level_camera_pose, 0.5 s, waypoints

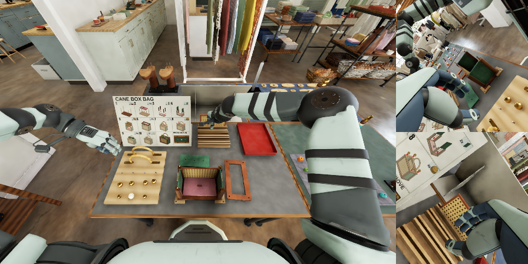R 66 517 472, -3 100 1, -17 -2 99, 25, tips 12 21 104, 17 58 105, 3 58 105, -10 58 102. L -323 428 256, 17 98 -3, -97 17 14, 30, tips 12 -18 105, 20 -60 105, 5 -61 106, -8 -34 56. Base. Head 0 50. Camera 679, 0 77 64, 100 0 0
R516629368497600501483498599025t500500500i500500500m500500500r500500500 L419607314517598497403517514030t500500500i500500500m500500500r500500500 B500500500 E500500

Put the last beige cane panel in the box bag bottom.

R525632402500600504484496599025 E501500
